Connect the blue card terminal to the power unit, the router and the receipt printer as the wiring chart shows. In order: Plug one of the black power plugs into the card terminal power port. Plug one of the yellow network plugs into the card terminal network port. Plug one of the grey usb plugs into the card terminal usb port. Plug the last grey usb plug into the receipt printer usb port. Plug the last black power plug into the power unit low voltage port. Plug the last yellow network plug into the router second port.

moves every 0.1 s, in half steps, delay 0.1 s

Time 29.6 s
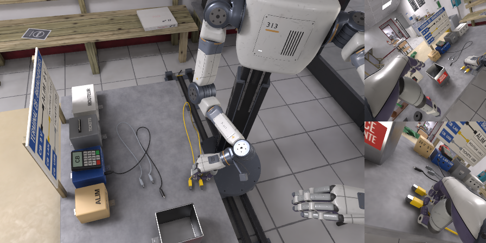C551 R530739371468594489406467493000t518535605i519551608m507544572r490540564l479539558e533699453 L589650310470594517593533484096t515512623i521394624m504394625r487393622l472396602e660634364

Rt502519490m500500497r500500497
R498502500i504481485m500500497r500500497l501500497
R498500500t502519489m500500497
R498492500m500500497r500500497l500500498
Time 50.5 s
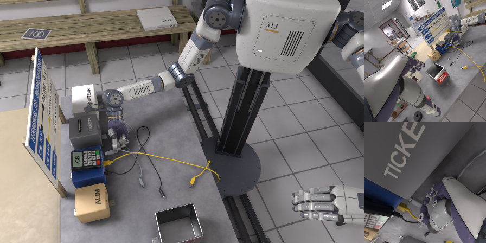C551 R446731394519526405498597526000t518534607i519550609m506545562r490543556l478542550e509695475 L589650310470594517593533484096t515512623i521394624m504394625r487393622l472396602e660634364

R494496499492500488500
R494498499
R492500498
R488500498
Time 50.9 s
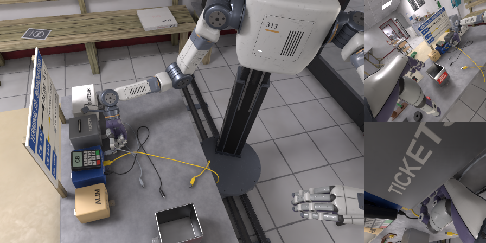C551 R444730394520520404505598521000t518534607i519550609m506545562r490543556l478542550e507694473 L589650310470594517593533484096t515512623i521394624m504394625r487393622l472396602e660634364

R488500498
R492500498
R494498499500502500500
R494498499
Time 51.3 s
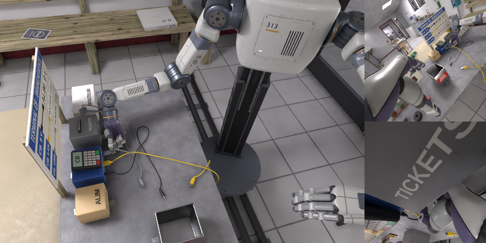C551 R443730394520520404505597522000t518535607i519550609m506545562r490543556l478542550e506694473 L590650310470594517593533484096t515512623i521394624m504394625r487393622l472396602e660634364

hold
Rt502519488i504482485
Rt502515491i504485488
R494498499502500502500t501513493i503487490
R492498498510500512500t501511494i503489492
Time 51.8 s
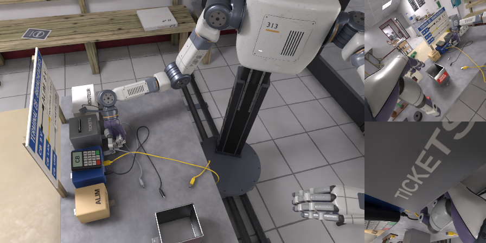C551 R443730394520521404505597522000t518534607i519550609m506545562r490543556l478542550e506694473 L590650310470594517593533484096t515512623i521394624m504394625r487393622l472396602e660634364

R492500498518498520500t501509495i502490493
R494502499524498525500t501508496i502491494
R494502499522500523500
R494500499504500513500t501507497i502492494
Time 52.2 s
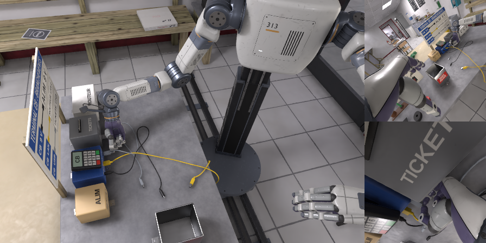C551 R443731394516537409491593536000t517535607i519550609m506545562r490543556l478542550e507694475 L590650310470594517593533484096t515512623i521394624m504394625r487393622l472396602e660634364

R494502499485500501500
Rt501506497
R494500499494500501500i502493495
Rl500500501
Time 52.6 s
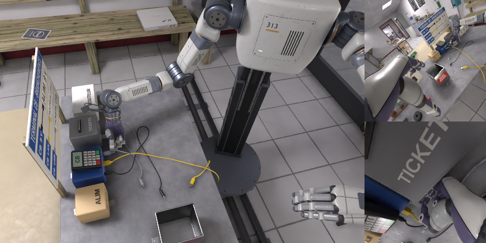C551 R443732394516531406490595530000t517534607i519550609m506545562r490543556l478542550e508694475 L590650310470594517593533484096t515512623i521394624m504394625r487393622l472396602e660634364

Rm500500501
Rt501508496i502491494m500499502r500500501l501499501
Rt502514493i503486490r500499502l501499502
Rt503520488i505481484l501499501
R491496496t503521487i505480483r499500500
R487496495500500500500m500501499r500501499l500501499
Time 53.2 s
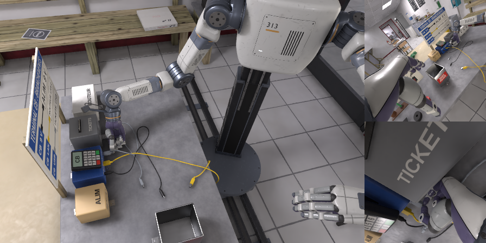C551 R443732394517531406490595530000t517535607i519550609m507544564r490542558l478541552e508694475 L590650310470594517593533484096t515512623i521394624m504394625r487393622l472396602e660634364

R483496495r500501498
R481496494
R479496494
R477496493
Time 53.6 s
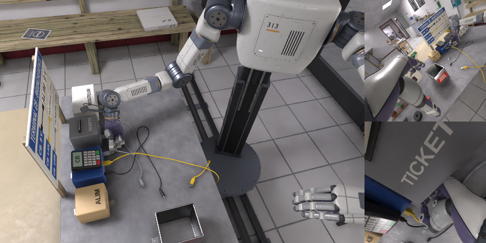C551 R441731394517531406491595530000t516535607i519551609m507545563r490543556l478542551e507694474 L590650310470594517593533484096t515512623i521394624m504394625r487393622l472396602e660634364

R481496494
R482494497
hold
hold
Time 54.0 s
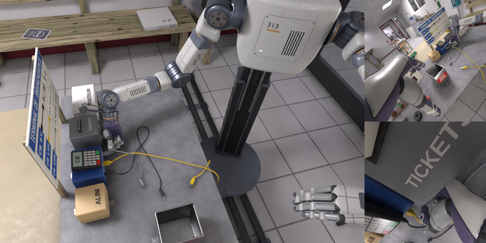C551 R441732393517531406491595530000t516535607i519551610m507545563r490543556l478542551e506694474 L590650310470594517593533484096t515512623i521394624m504394625r487393622l472396602e660634364

R484496497
R488496498
R494496499
R502498500502500500500
R506496501508498502500t503515491i503487488m500500502r500499502l501499501
R508496502513498505500t502505496i501500495m500500504r500499504l500499503
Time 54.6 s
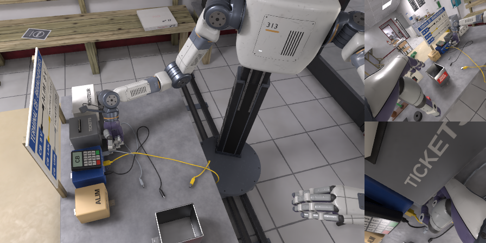C551 R441732393516532407491595531000t517535607i519551610m507545563r490543556l478542551e507694474 L589650310470594517593533484096t515512623i521394624m504394625r487393622l472396602e660634364

R506494501515500505500t501497500i499510498m500499506r500497507l501497506
R505492503517500505500t500495501i499512499m500499508r500498507l501498506e486494507
R504486509515498505500t499494501i498511501r500499505
R503482515513496505500t499495500i499507501m500499504r500500502l500500502
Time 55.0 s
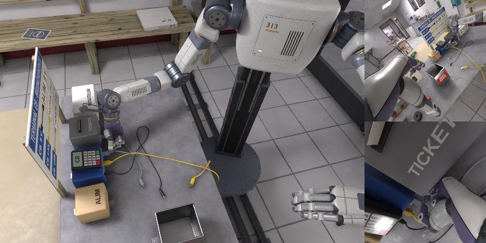C551 R442730394516543411487590542005t518532607i518561608m507544571r490540564l479539558e505693476 L590650310470594517593533484096t515512623i521394624m504394625r487393622l472396602e660634364

R505472517510490510500i499503500m500500502r500500502l500500502
R509464514510482520500l500500501
R518458503514470531500
R526456493517462540500
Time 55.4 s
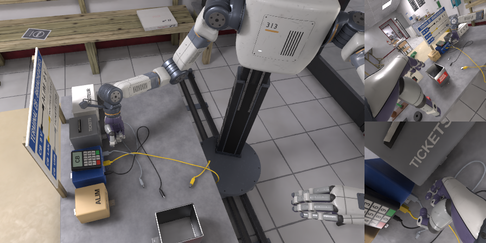C551 R444723397520555419468582547011t517529607i517565608m507544574r490540566l479539560e502691481 L589650310470594517593533484096t515512623i521394624m504394625r487393622l472396602e660634364

R532462482518458542500
R536470474520454545500
R539480469520456545500
R544486464520456545500
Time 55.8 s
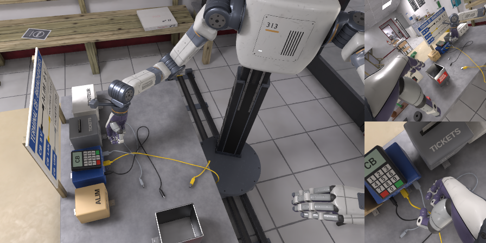C551 R452717393522572435430559541011t517529607i517565608m507544574r490540566l479539559e498688485 L589650310470594517593533484096t515512623i521394624m504394625r487393622l472396602e660634364

R547492460520456545500
R547498456518456544500e471484494
R547506456518456544500
R550512455520456545500
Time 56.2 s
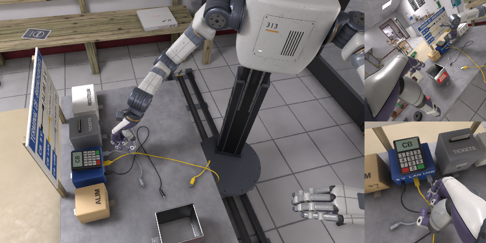C551 R461717386516585450408531524011t517529607i517565608m507544574r490540566l479539559e492685483 L589650310470594517593533484096t515512623i521394624m504394625r487393622l472396602e660634364

R550518455520456545500
R547524456520456545500
R547532460520456545500
R542534463518456544500
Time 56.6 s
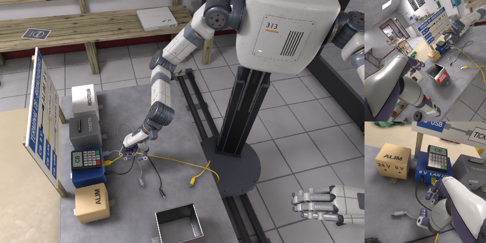C551 R470722377499594467400497494011t517529607i517565608m507544574r490540566l479539559e490684477 L589650310470594517593533484096t515512623i521394624m504394625r487393622l472396602e660634364

R539540467518456542500
R534542470517462538500
R525536478513470529500e500500482
R517526487508480520500e498498489
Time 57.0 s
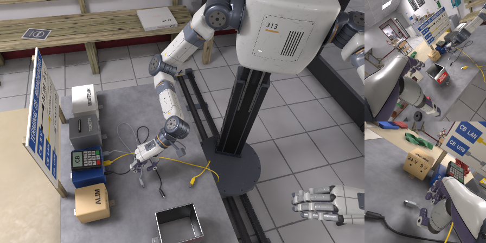C551 R478730371479595476411472463011t517529607i517565608m507544574r490540566l479539559e490685472 L589650310470594517593533484096t515512623i521394624m504394625r487393622l472396602e660634364

R507514495504490511500
hold
R500500500
hold
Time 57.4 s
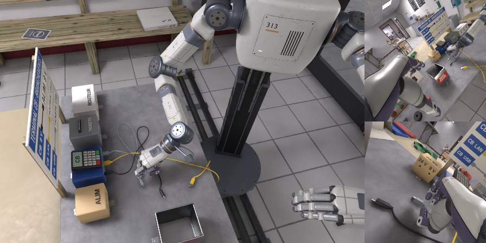C551 R479732370474594477416467457011t517529607i517565608m507544574r490540566l479539559e490685471 L589650310470594517593533484096t515512623i521394624m504394625r487393622l472396602e660634364

R498502500
R492504498
R482506498
R470510498
R462516498498500498500
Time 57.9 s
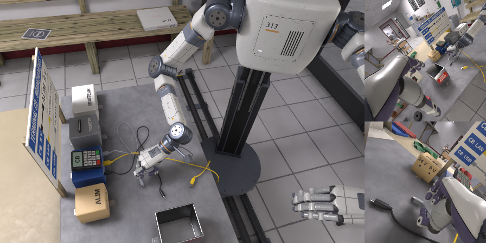C551 R476733369474594477416467457011t517529607i517565608m507544574r490540566l479539559e489684471 L589650310470594517593533484096t515512623i521394624m504394625r487393622l472396602e660634364

R468520498
R482524500
R492520498
R498518500
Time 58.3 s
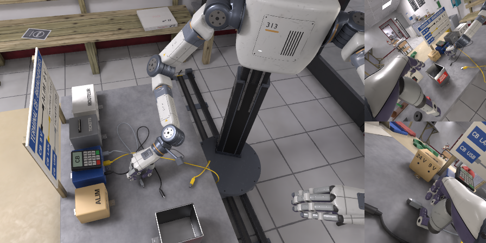C551 R471738369475594477416467457011t517529607i517565608m507544574r490540566l479539559e489684472 L589650310470594517593533484096t515512623i521394624m504394625r487393622l472396602e660634364

R500510500
R500510502
hold
Rt501505500i501495500
hold
